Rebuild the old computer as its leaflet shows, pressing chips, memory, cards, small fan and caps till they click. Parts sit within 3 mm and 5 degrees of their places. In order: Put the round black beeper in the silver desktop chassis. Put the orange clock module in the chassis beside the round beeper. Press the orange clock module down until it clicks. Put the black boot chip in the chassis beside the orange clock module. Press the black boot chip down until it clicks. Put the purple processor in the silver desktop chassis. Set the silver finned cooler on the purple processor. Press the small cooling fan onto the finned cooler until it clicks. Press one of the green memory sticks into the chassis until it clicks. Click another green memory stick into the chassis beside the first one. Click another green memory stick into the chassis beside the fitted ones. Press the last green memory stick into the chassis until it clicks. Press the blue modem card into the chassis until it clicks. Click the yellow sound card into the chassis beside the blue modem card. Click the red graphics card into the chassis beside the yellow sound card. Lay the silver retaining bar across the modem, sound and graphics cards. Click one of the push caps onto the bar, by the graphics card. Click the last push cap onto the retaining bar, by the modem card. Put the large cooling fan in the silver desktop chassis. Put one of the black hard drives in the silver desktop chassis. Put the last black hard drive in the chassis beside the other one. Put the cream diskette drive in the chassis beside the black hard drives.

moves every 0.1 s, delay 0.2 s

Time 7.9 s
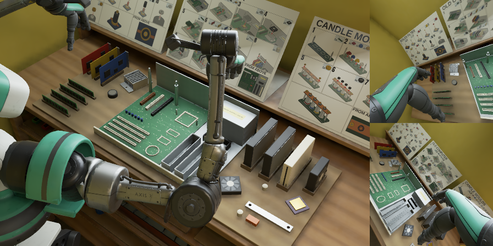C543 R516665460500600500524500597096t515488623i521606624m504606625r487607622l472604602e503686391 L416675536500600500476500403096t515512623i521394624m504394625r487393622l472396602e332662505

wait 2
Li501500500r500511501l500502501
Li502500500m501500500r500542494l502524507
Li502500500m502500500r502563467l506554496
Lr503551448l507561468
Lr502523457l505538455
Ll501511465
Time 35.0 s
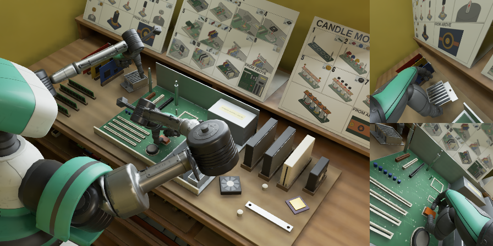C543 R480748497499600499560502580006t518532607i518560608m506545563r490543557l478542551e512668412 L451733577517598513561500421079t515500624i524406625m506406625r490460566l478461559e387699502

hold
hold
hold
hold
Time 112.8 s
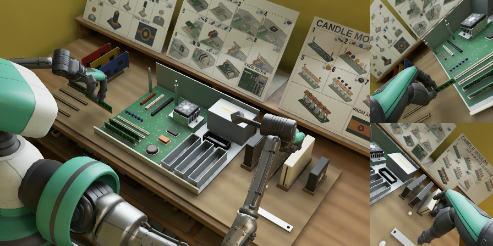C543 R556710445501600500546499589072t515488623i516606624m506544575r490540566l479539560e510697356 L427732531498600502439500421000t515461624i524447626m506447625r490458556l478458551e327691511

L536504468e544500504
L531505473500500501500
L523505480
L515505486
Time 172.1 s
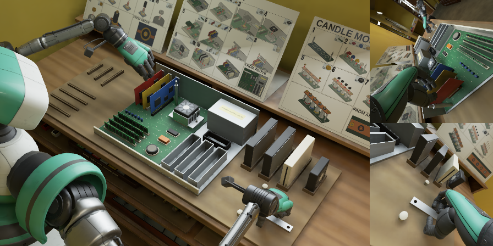C543 R553753428500600500561500579011t517529607i518566608m506544574r490540566l479539559e487707342 L462719549528592526424505565009t515465624i524441625m507441625r490460566l478460559e355695532

Rt501506496i501492496 L453487498499492500500t500509500i500491500m500491500
Rt501507497m500500497r500500497l501500497 L450486498499492500500t500510500i500490500m500490500
Rt501507498i501492498m500500497r500500497l501501498 L448485498500492500500
Rm500500497l501501498 L448486498500492501500
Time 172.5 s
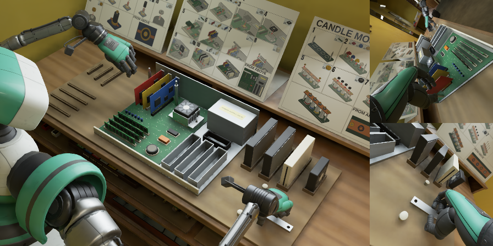C543 R553753428500600500561500579007t518532605i518563606m506544571r490540563l479539557e487707342 L445715549526592528418506558020t515470624i524436625m507435625r490460566l479461560e339693532

Rt500508497i501492497m500500497r500500497l500500498 L447487498500491501500
R500501499t501509496i502491496m500500497l500500498 L448487498499491501500
Rm500500497r500501497l500500498 L448487498499491501500
L452488498499492501500
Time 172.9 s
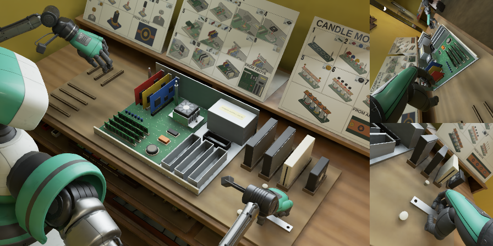C543 R553753428500600500561500579006t518532606i518563607m506544568r490540560l479540554e487707342 L424709548523592532412505547030t514476624i524431625m507430625r490460566l479461560e319691526

Rm500500497r500501498l500501498e499505501 L468492499
Re498515504 L487497500
Rm500501498r499501499e496522505
Re496525507
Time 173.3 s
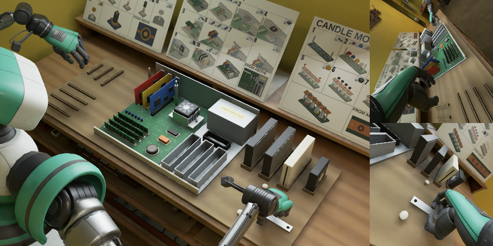C543 R553753428500600500561500579006t518532606i518563607m506544564r490541557l479541552e487708342 L408705547520592533408505540030t514476624i524431625m507430625r490460566l479461560e304689517

Re496525509
Rr500501499l500501500e495527511 L500499500
Re495528513
Re495528515
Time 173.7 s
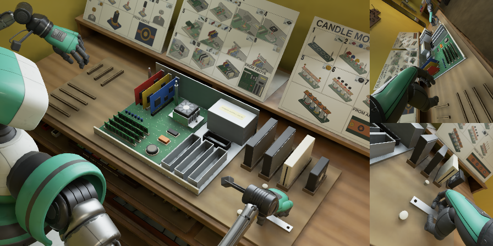C543 R553753428500600500561500579007t518532606i518563607m506545563r490542557l478541551e485717345 L408705547519593533408505540030t514476624i524431625m507430625r490460566l479461560e304689517

R499496502e498519513 L487497500500497500500
R497486504e502505508 L468493499500494500500
R492476512 L456491498500493499500
R484470523 L457492497500493500500
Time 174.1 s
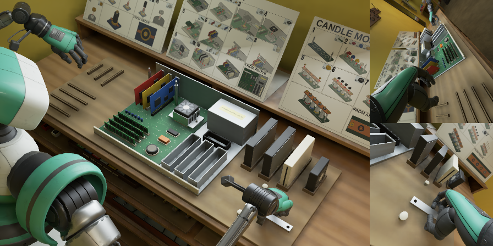C543 R553752429500600500561500579007t518532606i518563607m506545563r490542556l478542551e484727350 L405705547518593533407505537030t514476624i524431625m507430625r490460566l479461560e302689516

R478472535 L468496498500495500500
R475475543 L480500500500497500500
R473478546 L490502501
R471480547500500499500 L496501500499499501500
